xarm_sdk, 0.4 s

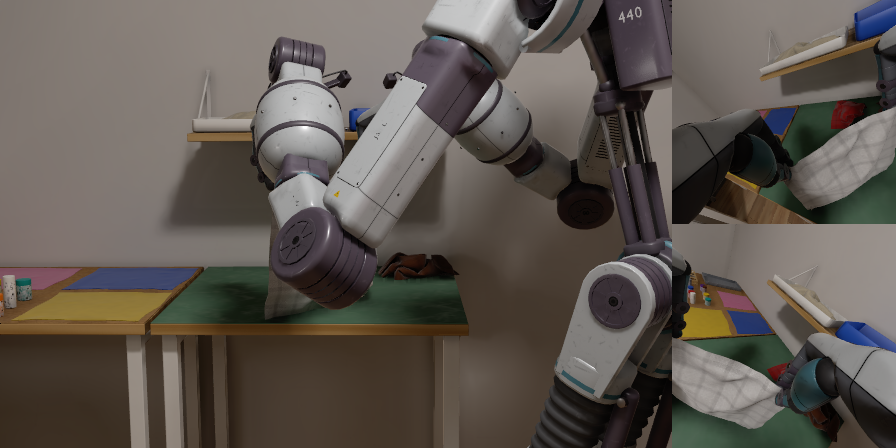R 530 -48 1028, 11 8 -99, 98 -18 9, 0, tips 21 49 154, 32 63 155, 6 60 155. L 566 173 1030, 7 -12 -99, -98 16 -9, 0, tips 20 -51 154, 30 -65 156, 5 -63 155. Base. Camera -784 1398 1202, 69 -71 -14, -72 -70 -1
right.set_servo_cartesian([530.4, -47.5, 1027.7, 174.7, -5.8, 80.3])
right.set_gripper_position(0)
right.move_thumb(21.3, 48.5, 154.2)
right.move_index(31.5, 63.2, 155.2)
right.move_middle(5.8, 59.9, 154.6)
left.set_servo_cartesian([565.5, 172.7, 1029.9, -175.1, -6.0, -100.0])
left.set_gripper_position(0)
left.move_thumb(19.9, -51.2, 153.9)
left.move_index(29.9, -65.4, 155.7)
left.move_middle(5.2, -62.5, 154.9)
base.move(0.0, 0.0, 0.0)

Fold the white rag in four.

right.set_servo_cartesian([531.4, -48.3, 1042.7, 169.3, -6.0, 80.2])
right.move_thumb(23.5, 70.7, 146.4)
right.move_index(29.2, 48.6, 149.5)
right.move_middle(6.3, 55.2, 152.0)
left.set_servo_cartesian([566.4, 173.2, 1044.5, -169.6, -6.0, -99.7])
left.move_thumb(23.2, -72.8, 145.9)
left.move_index(29.1, -50.2, 149.5)
left.move_middle(6.6, -55.4, 151.0)
base.move(0.0, 0.1, 0.0)
